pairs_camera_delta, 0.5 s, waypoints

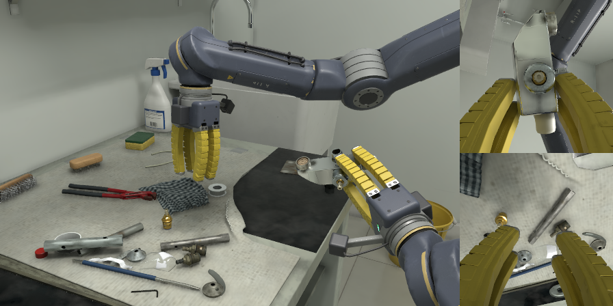R -72 43 865, -4 97 25, 67 21 -71, 38. L 204 26 708, -26 -54 80, -34 -72 -60, 38. Camera 493, 1 -93 -36

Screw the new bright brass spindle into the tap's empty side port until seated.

R: position x=-49 y=+39 z=+33 rotation rx=+13.2 ry=-35.1 rz=-1.7 grip=-1 | L: position x=+0 y=-1 z=+0 rotation rx=+0.3 ry=-0.5 rz=+0.1 grip=-10
